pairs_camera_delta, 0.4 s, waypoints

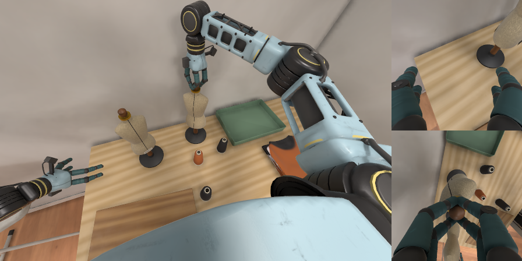R 0 -193 553, 0 57 82, 58 67 -46, 0, tips 19 -5 130, 19 7 131, -19 6 130, -19 -6 131. L -468 155 551, 14 -16 98, 98 16 -12, 112, tips 19 73 127, 19 -73 127, -19 -73 127, -19 73 127. Base. Head -19 55. Camera 728, 0 -57 -82

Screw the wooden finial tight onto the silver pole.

R: position x=+1 y=+0 z=+0 rotation rx=+0.0 ry=+21.7 rz=+31.3 thumb thumb_x=+0 thumb_y=+11 thumb_z=-6 index index_x=+0 index_y=-19 index_z=-10 middle middle_x=+0 middle_y=-18 middle_z=-9 ring ring_x=+0 ring_y=+19 ring_z=-11 | L: position x=+0 y=+0 z=+0 thumb thumb_x=+0 thumb_y=+0 thumb_z=-1 index index_x=+0 index_y=+0 index_z=+0 middle middle_x=+0 middle_y=+0 middle_z=+0 ring ring_x=+0 ring_y=+1 ring_z=-1 | base forward=+0 left=+0 turn_left=+0.0
